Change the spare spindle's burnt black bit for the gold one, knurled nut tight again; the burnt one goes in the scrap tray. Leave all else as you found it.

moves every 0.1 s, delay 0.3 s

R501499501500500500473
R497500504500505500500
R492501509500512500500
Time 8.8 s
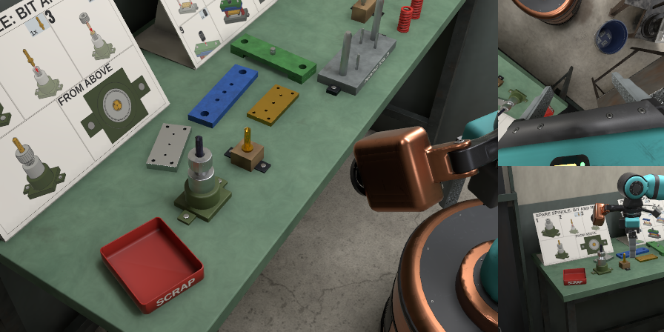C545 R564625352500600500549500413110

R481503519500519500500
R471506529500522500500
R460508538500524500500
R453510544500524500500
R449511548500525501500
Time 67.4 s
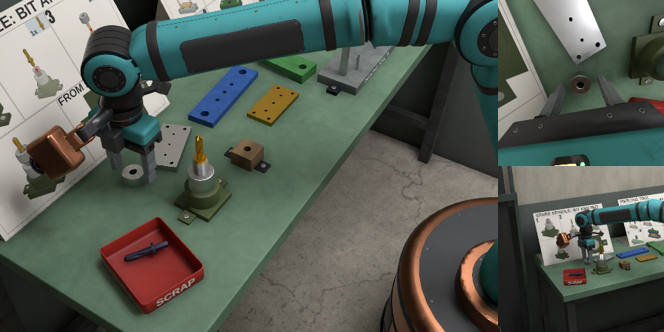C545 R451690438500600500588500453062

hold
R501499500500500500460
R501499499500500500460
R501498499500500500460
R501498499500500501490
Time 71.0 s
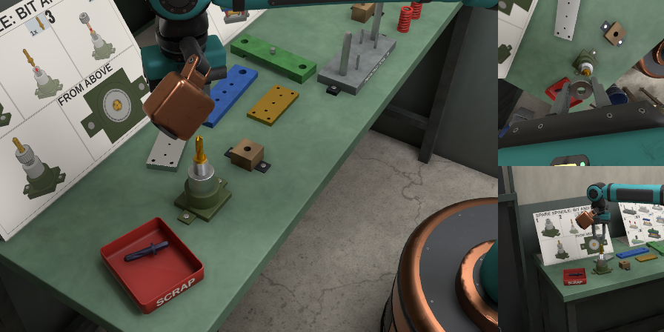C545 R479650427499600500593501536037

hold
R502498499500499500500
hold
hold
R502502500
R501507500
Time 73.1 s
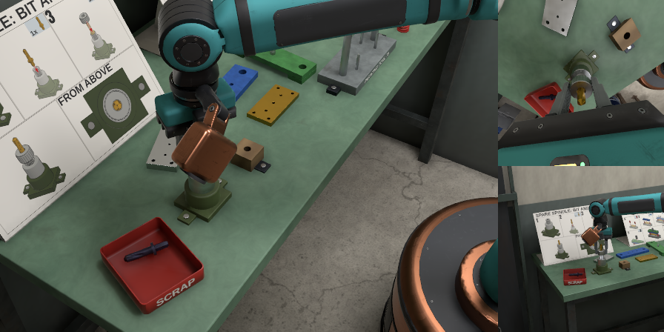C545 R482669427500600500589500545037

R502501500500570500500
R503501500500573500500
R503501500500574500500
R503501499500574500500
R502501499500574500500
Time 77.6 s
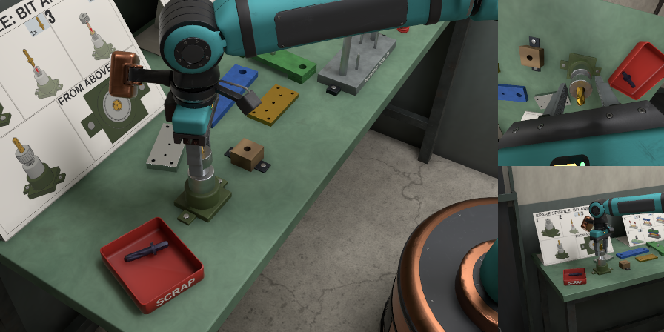C545 R482669426500600500497500400052

R501499500499424500500
R501499500499424500500
R502499500500424500500
R502498500500424500500
R501498499500424500500
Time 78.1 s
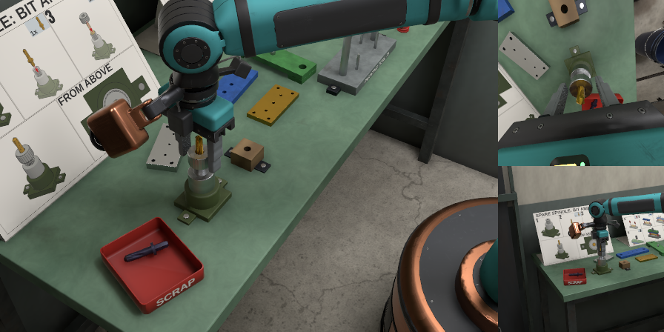C545 R482669426500600500585500447052

R501499499500424500500
R501499499500424500500
R501499500500424500500
R501498500500424500500
R501498500500428499500
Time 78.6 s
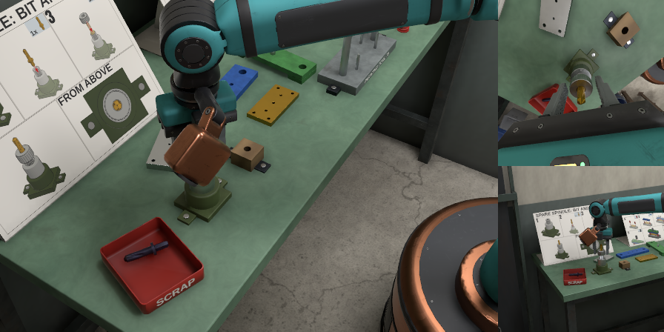C545 R482669426499600500588500547052

R502499500501447499500
hold
hold
R501498499500496500460
R501498499500499500460
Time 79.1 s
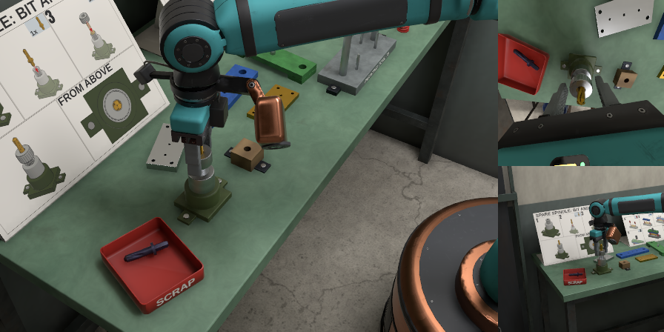C545 R482669426500600500515500599052

R501498499500500500460
R501498499500500500490
R501498499500504500490
R501498499500523500490
R501498499500546500500
R501498499500564500500
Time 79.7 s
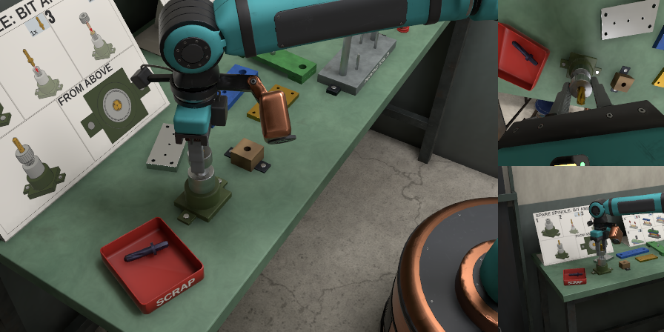C545 R482669426500600500509500600038

R501498500500572500500
R501498500500575500500
R501498500500576500500
R501498499500576500500
R501498499500576500500
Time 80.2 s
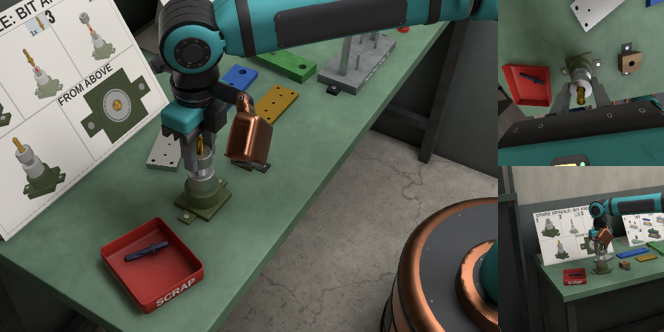C545 R482669426500600500562500579037

R501498499500576500500
R501498499500576500500
R501498499500576500500
R501498500500576500500
R501498500500576500500
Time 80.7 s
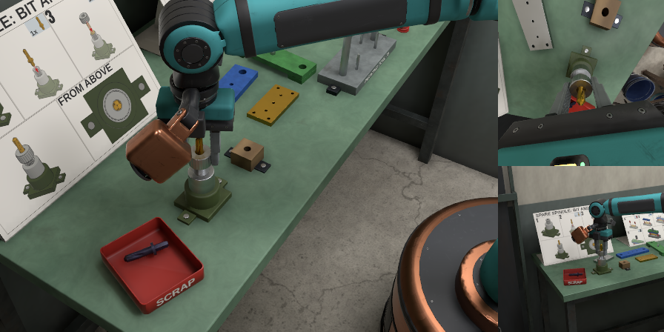C545 R482669426500600500599500486037

R501498500500576500500
R501498499500576500500
R501498499500576500500
R501498499500576500500
R501498499500576500500
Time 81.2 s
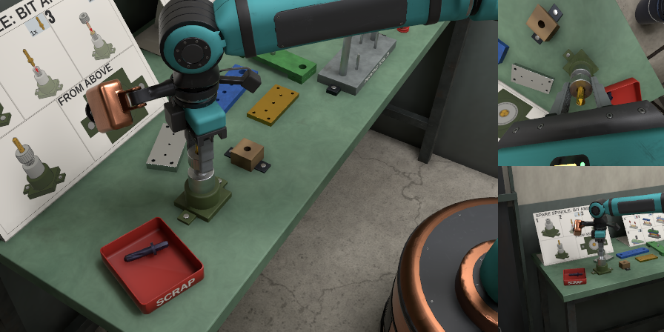C545 R482669426500600500538500407037

R501498499500576500500
R501498499500576500500
R501498499500577500500
R501498499500577500500
R501498499500576500500
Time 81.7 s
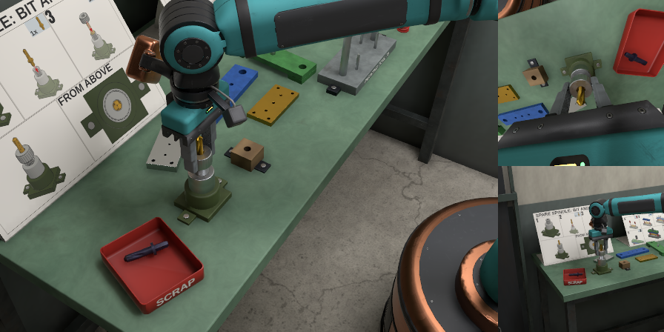C545 R482669426500600500439500421037

R501498499500576500500
R501498499500576500500
R501498499500576500500
R501498499500576500500
R501498499500572500500
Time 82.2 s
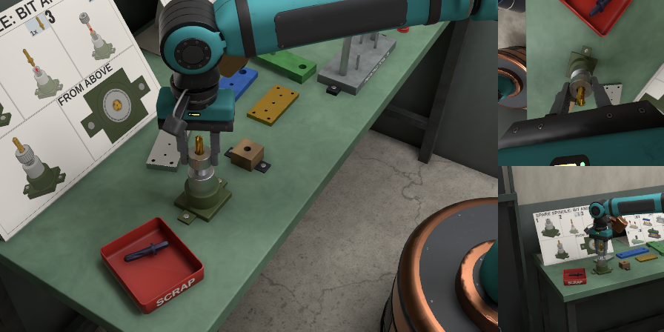C545 R482669426500600500401500514037

R501498499500553500500
hold
R501498499500513500500
hold
hold
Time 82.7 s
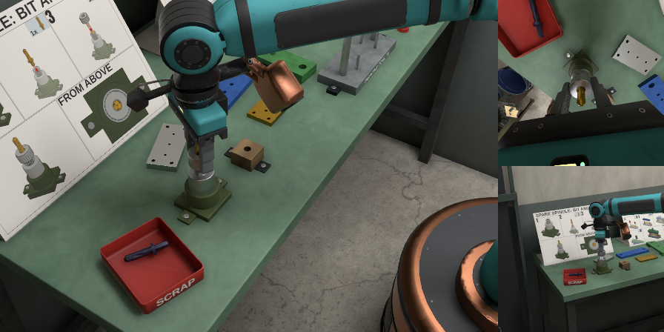C545 R482670426500600500457500590037

hold
hold
R501498499500476500515
R501498499500453500500
R501498499500434500500
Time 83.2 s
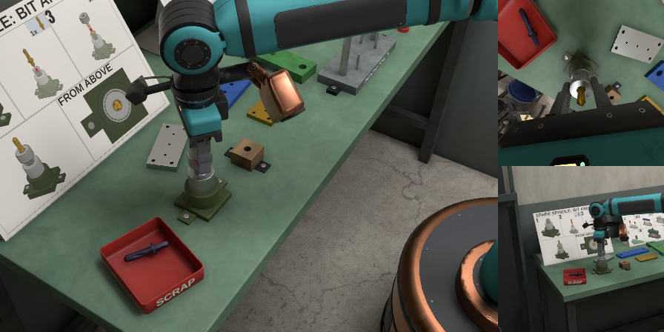C545 R482670426500600500468500595037

R501498500500427500500
R501498500500425501500
R502499500500424501500
R502499500500424501500
R502499500501424501500
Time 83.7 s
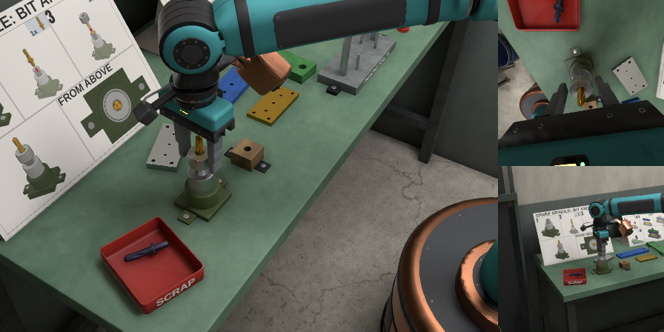C545 R482669426500600500415500553052

R501498500501424501500
R501498499500424501500
R501498499500424500500
R501499499500424500500
R501499500500424501500
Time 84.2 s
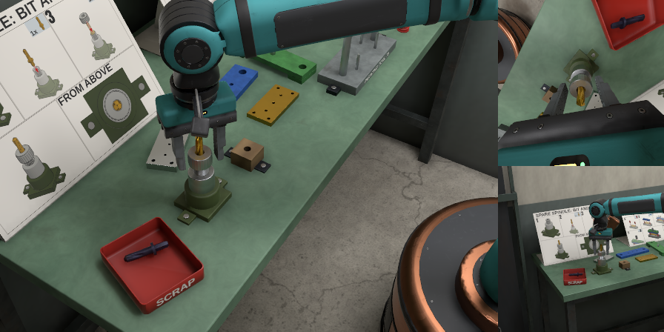C545 R482669426500600500412500453052

R502499500500424501500
R502498500500424501500
R502498500500424500500
R501498500500424500500
R501499500500424500500
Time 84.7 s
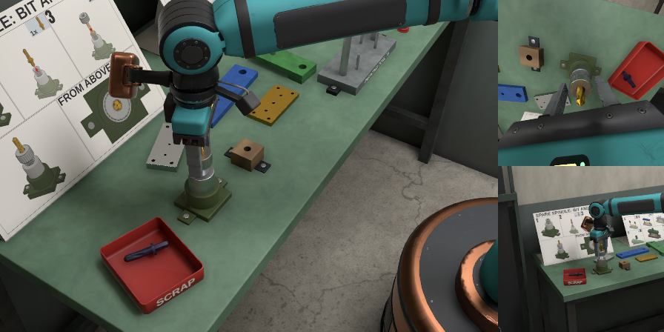C545 R482669426500600500497500400052

R501499500499424500500
R501499499499424500500
R501498499500424500500
R501498499500424500500
R502498500500424500500
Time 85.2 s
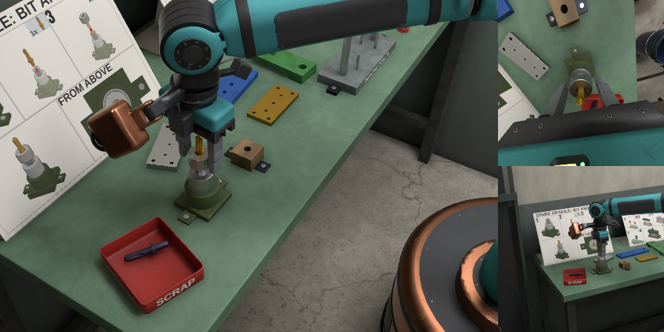C545 R482669426500600500585500447052

R502499500500424500500
R501499500500424500500
R501499500500424499500
R501499500500424499500
R501499500501428499500
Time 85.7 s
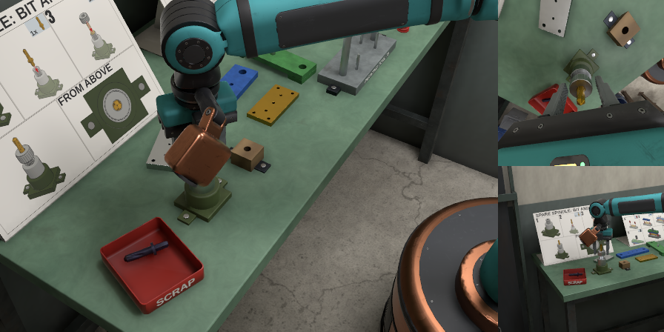C545 R482669426499600500588501547052

R501498499500447500500
hold
R501498499500487500500
R502499500501496500460
R502499500501499500460
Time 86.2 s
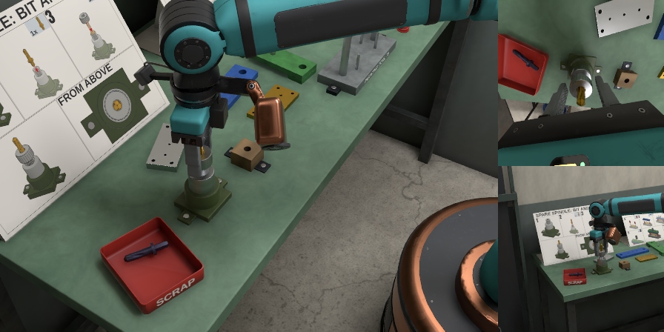C545 R482669426500600500515500599052

R502499500500500500460
R502499499500500500490
R502499499500504500490
R502499499500523500490
R502499499500546500500
R502499499500564500500
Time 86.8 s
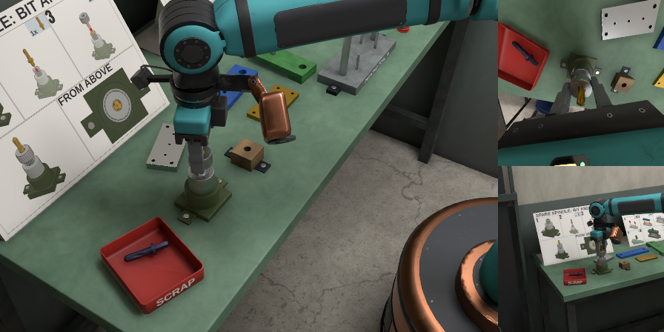C545 R482669426500600500508500600038

R502499499500572500500
R501499499500575500500
R501499499500576500500
R501499499500577500500
R501499499500577500500
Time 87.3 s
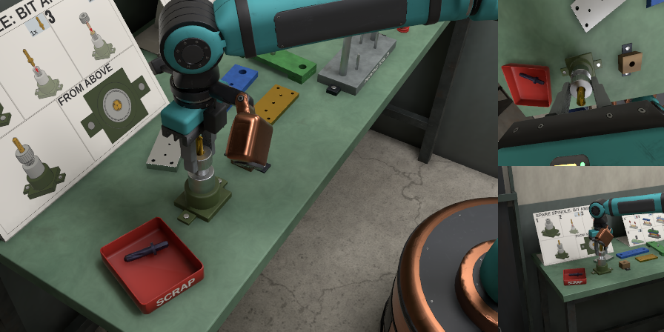C545 R482669426500600500562500579038

R501499499500577500500
R501499499500577500500
R501499499500577500500
R501499499500577500500
R501499499500577500500
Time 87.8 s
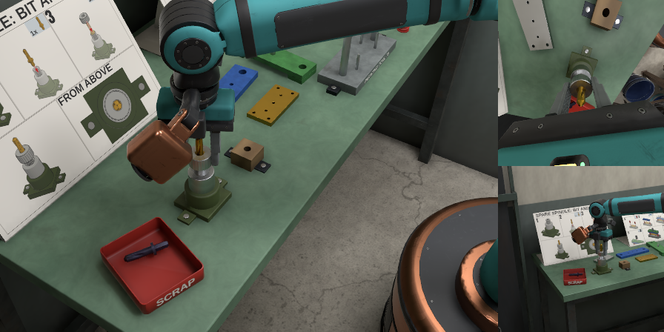C545 R482670426500600500599500487038

R501499499500577500500
R501499499500577500500
R501499499500577500500
R501499499500577500500
R501499499500577500500
